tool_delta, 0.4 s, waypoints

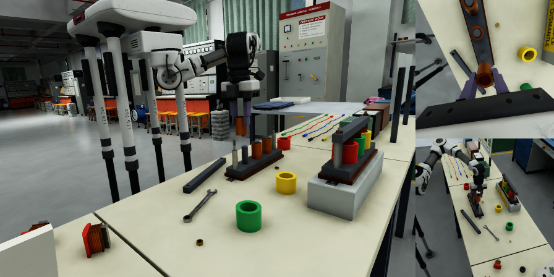R 94 136 728, 0 100 0, 72 0 -69, 34. Base. Camera 312, -2 25 97, 100 7 0

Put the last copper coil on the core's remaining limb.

R518499530500501500466 B500500500
